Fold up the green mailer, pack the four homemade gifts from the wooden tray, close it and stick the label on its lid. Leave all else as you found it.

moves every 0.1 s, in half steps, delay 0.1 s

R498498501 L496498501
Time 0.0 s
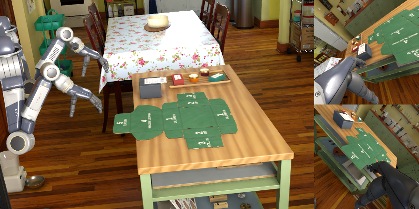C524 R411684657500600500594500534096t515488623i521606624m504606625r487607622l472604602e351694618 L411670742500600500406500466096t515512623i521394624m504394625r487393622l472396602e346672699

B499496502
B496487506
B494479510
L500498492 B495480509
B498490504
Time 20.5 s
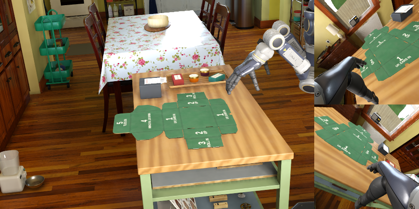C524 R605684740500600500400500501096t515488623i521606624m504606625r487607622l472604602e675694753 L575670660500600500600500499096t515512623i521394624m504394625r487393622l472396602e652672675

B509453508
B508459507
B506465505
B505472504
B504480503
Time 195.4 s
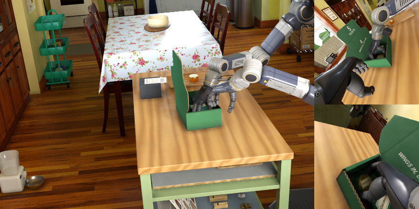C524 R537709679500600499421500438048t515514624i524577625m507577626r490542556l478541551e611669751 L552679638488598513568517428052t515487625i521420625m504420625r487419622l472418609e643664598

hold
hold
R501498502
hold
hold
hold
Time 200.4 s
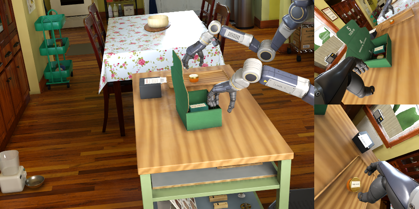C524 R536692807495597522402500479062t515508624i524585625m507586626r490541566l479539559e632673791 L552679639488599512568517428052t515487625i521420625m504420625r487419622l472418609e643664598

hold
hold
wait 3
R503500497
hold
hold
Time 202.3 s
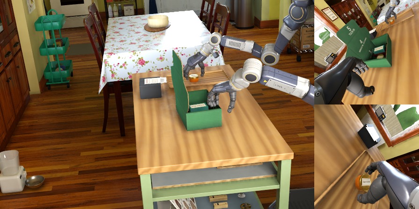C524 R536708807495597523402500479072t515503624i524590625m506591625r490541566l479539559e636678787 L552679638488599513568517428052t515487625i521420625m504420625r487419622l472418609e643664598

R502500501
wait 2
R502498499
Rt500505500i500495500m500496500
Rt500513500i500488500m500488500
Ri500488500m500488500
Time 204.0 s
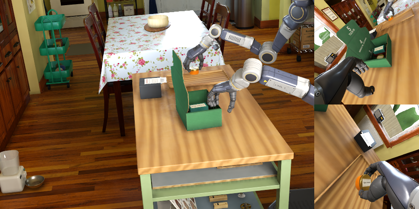C524 R536695805495597523402500479047t515515625i524577625m506579625r490540560l479540554e634675789 L553679639488599512568517428052t515487625i521420625m504420625r487419622l472418609e643664598

R497456394
R495462374500498500500r500501497l500501498
R496468361
R495472359
R495482366t501512498r500501499l500501499
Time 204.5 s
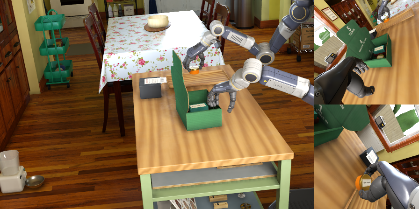C524 R535685773495597523402500478047t515516624i524577625m506579625r490541557l478541552e628675783 L552679638488599513568517428052t515487625i521420625m504420625r487419622l472418609e643664598

R495490374e462488465
R498494382e463486467
R497498388e463484461
R496500389e463484455
R495500387e462480451
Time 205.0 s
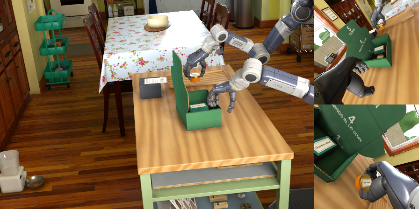C524 R533683739495597523402500478047t515516624i524577625m506579625r490542556l478542551e618672773 L552679638488599513568517428052t515487625i521420625m504420625r487419622l472418609e643664598

R497504386e465478448
R497504392
R498504419
R500502450
R502500479
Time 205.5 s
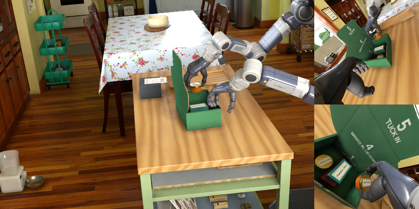C524 R531685712495597523402500478047t515516624i524577625m506579625r490542556l478542551e609666759 L552679638488598513568517428052t515487625i521420625m504420625r487419622l472418609e643664598

hold
hold
hold
hold
hold
R501498504
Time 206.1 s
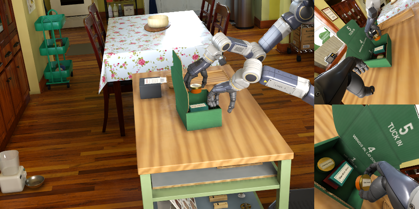C524 R531685710495597523402500478047t515516624i524577625m506579625r490542556l478542551e608666757 L552679638488598513568517428052t515487625i521420625m504420625r487419622l472418609e643664598

hold
hold
R503498503501500502500
hold
hold
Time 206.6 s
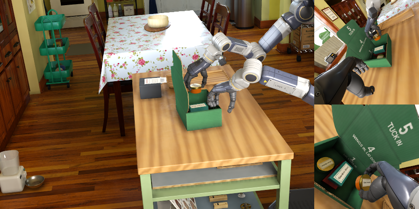C524 R531685710494597523402500478047t515516624i524577625m506579625r490542556l478542551e608666758 L552679638488598513568517428052t515487625i521420625m504420625r487419622l472418609e643664598

R502518501
R502540501
R503558503
R501568504
R501566504
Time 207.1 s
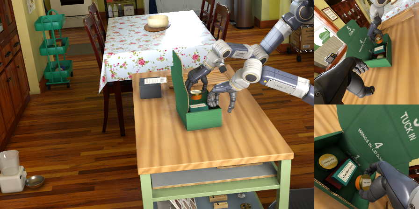C524 R531695710495597523402500478047t515516624i524577625m506579625r490542556l478542551e611669758 L552679638488598513568517428052t515487625i521420625m504420625r487419622l472418609e643664598

R502556501
R502542501
R502532501
R502524501
R502518501
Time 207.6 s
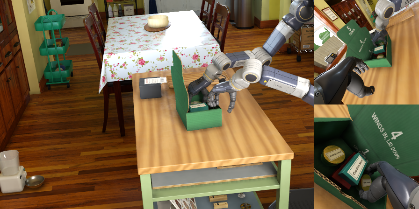C524 R531708710495597523402500478047t515516624i524577625m506579625r490542556l478542551e616673758 L552679638488598513568517428052t515487625i521420625m504420625r487419622l472418609e643664598

hold
hold
hold
Rt501509499i500496499m500495499 L499492504500498500500
R503498503t500503500i500499500m500498500 L502478512501492502500
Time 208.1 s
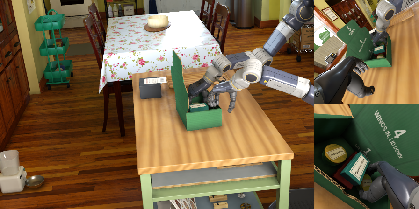C524 R531709710494597523402499478047t515516624i524577625m506579625r490542556l478542551e616673758 L553679638488598513568517429052t515487625i521420625m504420625r487419622l472418609e643664598

R503472503t500499500i500501500m500501500e487490506 L500436534501472504500
R503440503t500498500i500502500m500502500 L499392559502450508500
R501412504t500497500i500503500m500504500 L500364582503438510500e429486528
R503402503t500494500i500507500m500506500r500499501l500499501 L498358590505432511500e389472548
R504414507494490502500m500504500r500497503 L492382597507438508500e378438545
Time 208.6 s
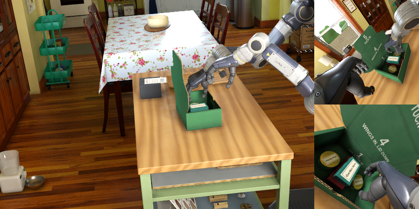C524 R531695710494597523402499478054t515513624i524580625m506582625r490542556l478542551e613670759 L551654652478597508589523460052t515487625i521420625m504420625r487419622l472418609e635661599

R506434513487478506500r500499506l501498505 L484414599504448507500e382414546
R509446522475462514500r500499505l501499504 L467442600502456506500e392416564
R514452533463448522500 L450460599501464504500
R514462540454444527500r500500502l500500502 L433470597501472504500
R512472538450448528500r500500502 L420476595499476504500
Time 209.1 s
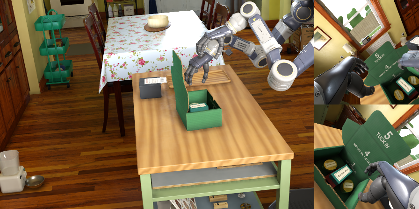C524 R533679715478598497416479450062t515508624i524585625m506585625r490540562l479540555e617673768 L541635678471596500596529502052t515487625i521420625m504420625r487419622l472418609e605642616

R505480530450462530500r500500502l500500502 L409484592499480502500
R498492521453478531500r500500502 L399490589501486502500
R489502514455486530500r500500502l500500502 L412496575501492502500
R473508508454492535500 L451498540501496502500
R464510505455496537500e512512463 L486500508
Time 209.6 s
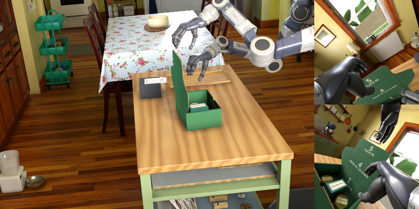C524 R531675720459575449444435450062t515508624i524585625m506585625r490540565l478539558e634682773 L518631701471595495594530515052t515487625i521420625m504420625r487419622l472418609e593628645

R466512500463498530500l501500501e495506462
R475508495475500522500 L502502493
R486504496488500514500
R496500499493500506500
R500498500497500503500
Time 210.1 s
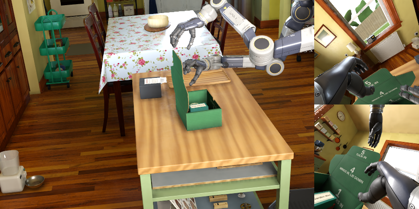C524 R523677720446550432460414468062t515508624i524585625m506585625r490540566l479539560e635684766 L517632701470595495594530516052t515487625i521420625m504420625r487419622l472418609e592627647

hold
hold
hold
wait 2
R503498497 L503500497
R503498495
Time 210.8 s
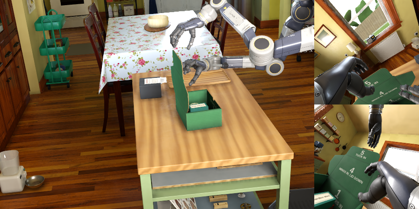C524 R522677720445549432461413469062t515508624i524585625m506585625r490540566l479539560e635684765 L517632701470595495594530515052t515487625i521420625m504420625r487419622l472418609e592627647

hold
hold
hold
Rt500495500i500505500m500506500 L502498499
R500498500t500487500i500514500m500514500 L500500500
R498500501t500481499i500519499m500520500 L491510505
